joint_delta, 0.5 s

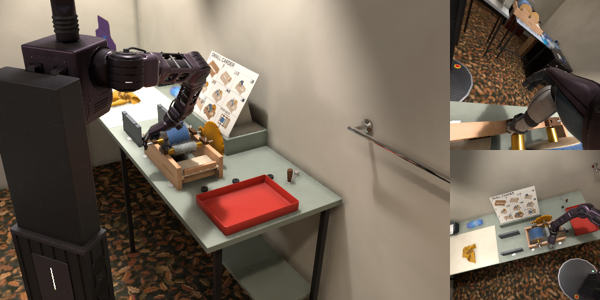R joints 81 14 -141 67 -4 39 60, 445 -17 136, -3 8 -100, -37 93 8, 71, tips 12 -5 104, 20 79 105, 5 79 105, -8 33 55, -18 33 50. Torso joints 865. Base. Camera -932 -846 963, 82 32 -47, 37 -93 1

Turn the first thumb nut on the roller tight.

R452473585402400556569492t500509501i500500500m500501500l500500500 T501 B500500500
